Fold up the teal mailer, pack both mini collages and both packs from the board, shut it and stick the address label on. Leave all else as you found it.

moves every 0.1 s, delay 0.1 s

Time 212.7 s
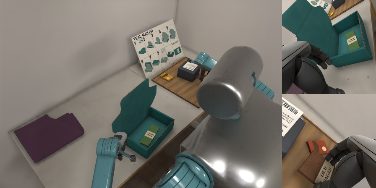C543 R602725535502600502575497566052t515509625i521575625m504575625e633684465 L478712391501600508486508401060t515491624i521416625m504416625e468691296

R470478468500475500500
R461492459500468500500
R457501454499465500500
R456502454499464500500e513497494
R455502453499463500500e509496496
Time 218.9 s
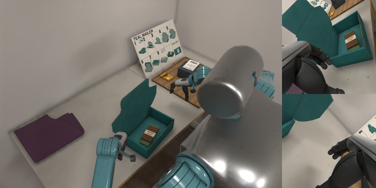C543 R558720492498600501429498570090t515494625i521600626m504599626e649669463 L478712391501600509486509401060t515491624i521416625m504416625e468691296

R546498550500515500500
R545498550501516500500
R543497550501515499500e493428508
R543496550500515499500
R546496551500516500500
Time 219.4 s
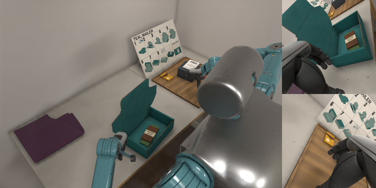C543 R581719518499600502451498587090t515494625i521600626m504599626e651637466 L478712391501600508486509401060t515491624i521416625m504416625e468691296

R547497550501516500500
R546497550501515499500
R544497550500515499500e497505503
R543498549500515500500e498515504
R542499545501514500500e493513508
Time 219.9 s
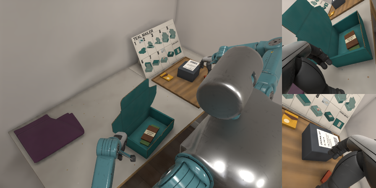C543 R603717541500600502474498596090t515494625i521600626m504599626e650634466 L478712391501600508486509401060t515491624i521416625m504416625e468691296

R539499540500513499500e485504511
R534498537500512499500e475494514
R522499527501508500500e477495513
R510499514
R502500504501501500500
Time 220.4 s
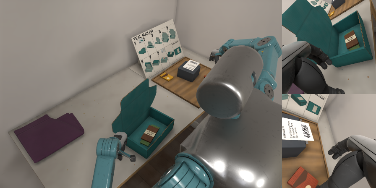C543 R620716559500600502493498600090t515494625i521600626m504599626e641636472 L478712391501600508486508401060t515491624i521416625m504416625e468691296

R500500500
hold
hold
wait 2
R501500500
hold
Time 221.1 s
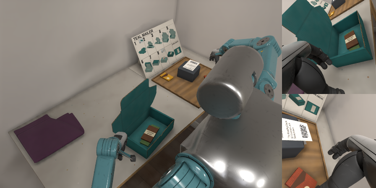C543 R620716559500600503493497600090t515494625i521600626m504599626e641636472 L478712391501600508486509401060t515491624i521416625m504416625e468691296

R501500500
hold
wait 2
R502499500500500499500
R505497501501500499500
R509493502e509503495
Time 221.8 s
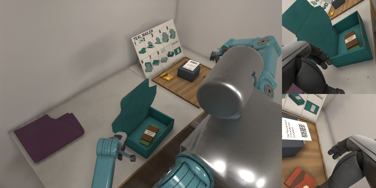C543 R621716559501600503493497600090t515494625i521600626m504599626e642636472 L478712391501600508486509401060t515491624i521416625m504416625e468691296

R514491502502500500500e516509492
R518489503503500499500e519513490
R520490503503500498500e520517489
R521491502503500498500e520522488
R522494501503501499500e518528487
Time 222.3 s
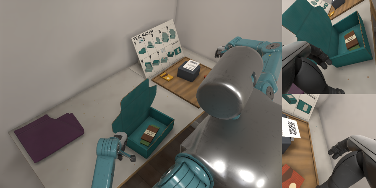C543 R630711561503600508493493599090t515494625i521600626m504599626e651644466 L478712391501600508486509401060t515491624i521416625m504416625e468691296

R520498500503501499500e515534486
R515503499502501499500e508540490
R509507499e501542491
R503511498500501500500e494542494
R496514498499501500500e486542496
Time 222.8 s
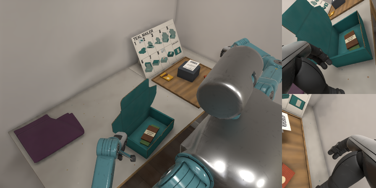C543 R637712560503599510494490599090t515494625i521600626m504599626e654664461 L478712391501600508486508401060t515491624i521416625m504416625e468691296

R488514498498501500500e479540499
R482513499498500501500e475536501
R478512498497500501500e472531503
R476510498497499501500e472525504
R476507498497499501500e473518504
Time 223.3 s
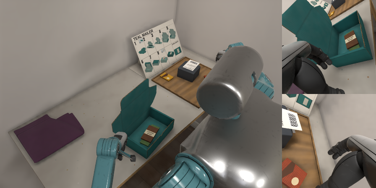C543 R629719559502600506495494600090t515494625i521600626m504599626e644679461 L478712391501600508486508401060t515491624i521416625m504416625e468691296

R479505499497499501500e477512504
R483503499498499501500e482509503
R489502499e488507501
hold
R499500500
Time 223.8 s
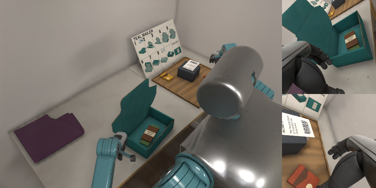C543 R620720559500600503493497600090t515494625i521600626m504599626e633686463 L478712391501600508486509401060t515491624i521416625m504416625e468691296

hold
hold
R500521500
R500542500500501501500t500504500i500496500m500496500
R499550500
R499543500500501500500t500504500i500496500m500496500
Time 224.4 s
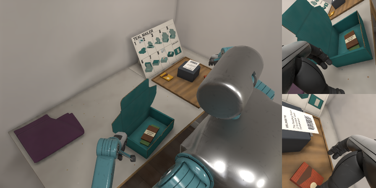C543 R620731559499600502494497600085t515497625i521597626m504597626e631689462 L478712391501600508486509401060t515491624i521416625m504416625e468691296

R499535500t500504500i500496500m500496500
R500527499m500496500
R500515500t500503500i500497500m500496500
Rt500503500i500497500m500496500
Rt500504500i500497500m500495500
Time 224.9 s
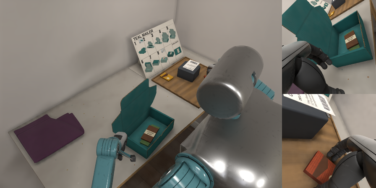C543 R620745559499600502495498600076t515501625i521592626m504592626e627690462 L478712391501600508486509401060t515491624i521416625m504416625e468691296

Rt500504500i500497500m500495500
Rt500505500i500496500m500495500
Rm500495500
Rt500506500i500496500m500495500
Rt500506500i500496499m500494499
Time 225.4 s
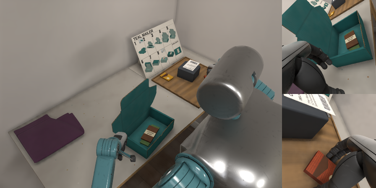C543 R620745558500600502495498600068t515502624i521586626m504583626e627690462 L478712390501600508486509401060t515491624i521416625m504416625e468691296

Rt500506500m500494499
Rt500506500i500495500m500495500
Rt500507500i500494500m500495500
Rm500495500
Rt500507500i500495500m500495500
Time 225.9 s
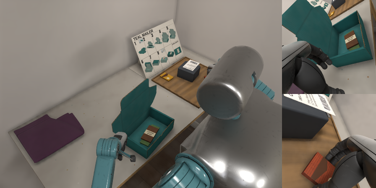C543 R620745558500600502495498600058t515505624i521580625m504576625e627690462 L478712390501600508486509401060t515491624i521416625m504416625e468691296

Rt500502500i500496500m500501500
Ri500496501m500501500
Ri500496500
Rt500510500m500496499
Rt501524498i500489497m500492498
Rt502537494i500482495m501489497
R500500500t503540492i499480494m501489496
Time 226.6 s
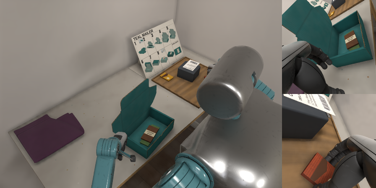C543 R620745558500600502495498600052t515507624i521573625m504573625e627690462 L478712390501600508486509401060t515491624i521416625m504416625e468691296

R500497500t503540492i499478494m500487496
R500490500
R501479500
R501468501
R500459501
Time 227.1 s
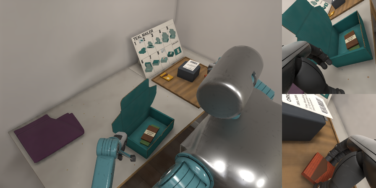C543 R620741558500600502495498600050t515509624i521573625m503573625e629690462 L478712391501600508486508401060t515491624i521416625m504416625e468691296

R500465500
R500481500
hold
hold
R500500500
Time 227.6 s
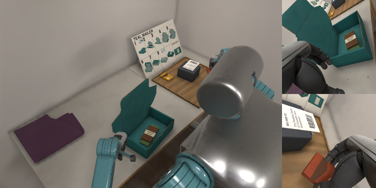C543 R620728559500600503495497600050t515509624i521573625m503573625e632688462 L478712391501600508486509401060t515491624i521416625m504416625e468691296

R499497498
R491484489500497500500
R480473478500493500500
R467479464500489500500
R459492454499486500500
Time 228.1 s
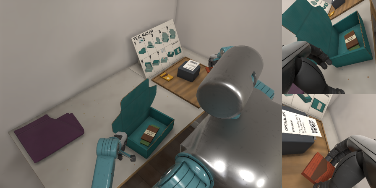C543 R614721553500600503488497599050t515509624i521573625m503573625e635691458 L478712391501600508486508401060t515491624i521416625m504416625e468691296

R455500450499484500500
R454501449499484500500
R454501448499484501500
R454501448499483501500
R454501449499483500500
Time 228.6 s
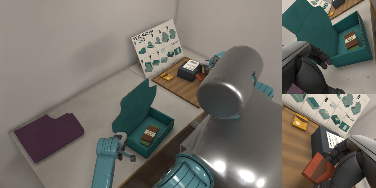C543 R591720527499600503462497592050t515509624i521573625m503573625e637700446 L478712391501600508486508401060t515491624i521416625m504416625e468691296

R454502449499484500500
R453502449499484501500
R454501449499484501500
R454500449499484500500
R454500449499484500500
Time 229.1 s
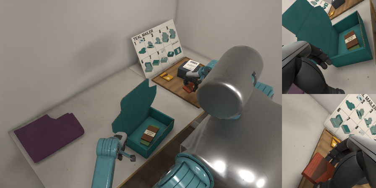C543 R567720501498600502437497578050t515509624i521573625m503573625e634705442 L478712391501600508486508401060t515491624i521416625m504416625e468691296

R454501449500484501500
R454501450500484501500e477510497
R454500450499484500500e472511498
R454500450499484500500e468510498
R454500450499487501500
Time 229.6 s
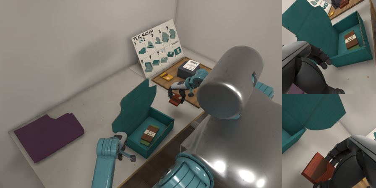C543 R543721475498600502418497557050t515509624i521573625m503573625e621710441 L478712391501600508486508401060t515491624i521416625m504416625e468691296

R455500449500490501500
R455500449
R455501450
R456505451
R459513455e468502487
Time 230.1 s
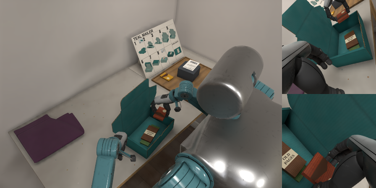C543 R521721451497600502412497547050t515509624i521573625m503573625e604714436 L478712391501600508486508401060t515491624i521416625m504416625e468691296

R473533470e493502492
R488550487e513505491
R498545496
R500526499
R501512501
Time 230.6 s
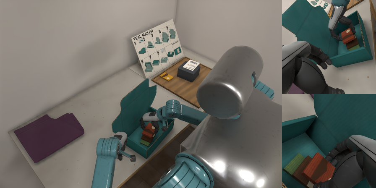C543 R509737438498600501412497547050t515509624i521573625m503573625e599716430 L478712391501600508486508401060t515491624i521416625m504416625e468691296

R501506501
R501503501
hold
hold
hold
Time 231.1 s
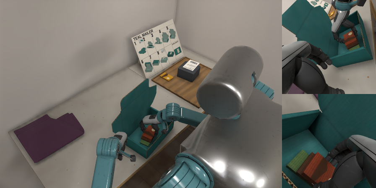C543 R509741438497600501412497547050t515509624i521573625m503573625e601716429 L478712391501600508486509401060t515491624i521416625m504416625e468691296

hold
Rt502530495i499483496m501490498
Rt500510499i500494499m500497499
Rt500499500i500501500m500501500
Rt500499500i500501500
Rt500499500i500502500m500502500
Rt500499500i500502500m500502500
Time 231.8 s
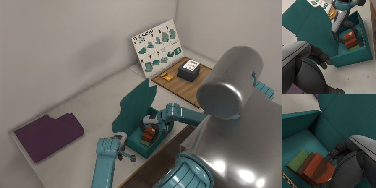C543 R509741438497600501412497547054t515506624i521575625m503575625e601716429 L478712391501600508486509401060t515491624i521416625m504416625e468691296

Rt500496500i500507500m500507500
Rt500493500i500513500m500513500
Rt500490500i500517500m500517500
Rt500489500i500516500m501517500
Rt500494500i500510500
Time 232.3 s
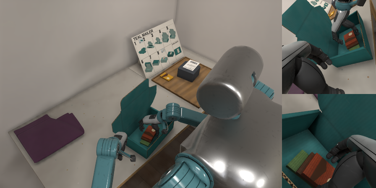C543 R509741438497600501412497547080t515497624i521592626m503591626e601716429 L478712391501600508486509401060t515491624i521416625m504416625e468691296

Rt500499500i500505500
hold
Rt500501500
R500499500
hold
hold
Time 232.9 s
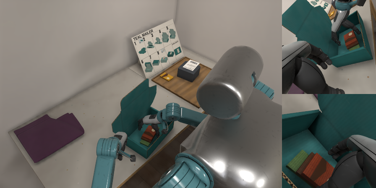C543 R509740438497600501412497547091t515494624i521599626m504599625e601716429 L478712391501600508486509401060t515491624i521416625m504416625e468691296

hold
R500495500
R500472501
R503450504
R515451517
R529466532
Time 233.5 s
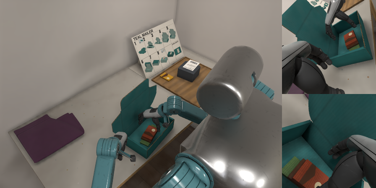C543 R511725441497600501412496547091t515494624i521599626m504599625e597715433 L478712391501600508486509401060t515491624i521416625m504416625e468691296

R540483544
R544494549
R545499551500505499500
R544499552500512499500
R541499553500523500500
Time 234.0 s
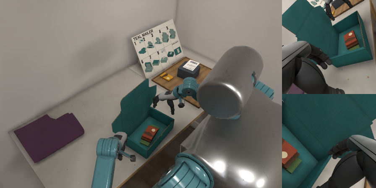C543 R531721463497600501414497551091t515494624i521599626m504599625e613711442 L478712391501600509486509401060t515491624i521416625m504416625e468691296

R540498554500533500500
R539498554500538499500
R539498554500540499500
R538497555500540499500
R538497555501540500500
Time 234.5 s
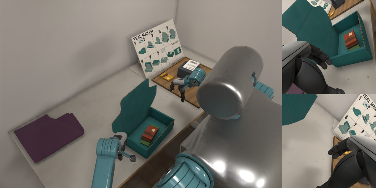C543 R555719493498600501465498594091t515494624i521599626m504599625e621709443 L478712391501600508486509401060t515491624i521416625m504416625e468691296

R538497555501540499500
R539498554500540499500
R538497554500540499500e483488521
R538497555501540499500e482484524
R539497555501540499500e479480526
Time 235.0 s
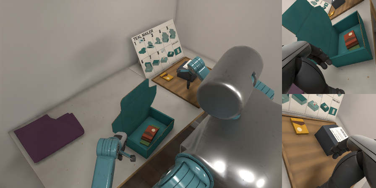C543 R575718522500600501534499594091t515494624i521599626m504599625e613704452 L478712391501600508486509401060t515491624i521416625m504416625e468691296

R538498554501539499500e476475528
R536497552501538499500e474470530
R534497549501536499500e474463532
R523498534501525499500
R510498515501511499500
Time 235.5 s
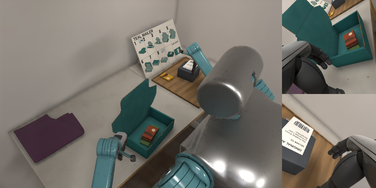C543 R593717546501600500582499557091t515494624i521599626m504599625e602688467 L478712391501600508486508401060t515491624i521416625m504416625e468691296

hold
hold
hold
R499501500
hold
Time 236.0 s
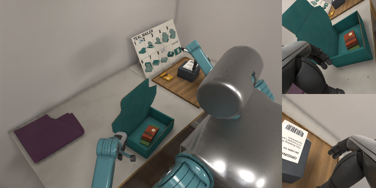C543 R594717547502600501584498555091t515494624i521599626m504599625e601687468 L478712391501600508486509401060t515491624i521416625m504416625e468691296

R499500500
R498500500
hold
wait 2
B500499502
B502494513
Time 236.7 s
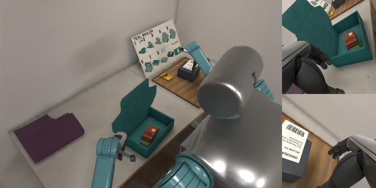C543 R593717547502600501584498555091t515494624i521599626m504599625e601687468 L478712391501600508486509401060t515491624i521416625m504416625e468691296

B506487530
B510480547
B513475557
B514473561
B513475557
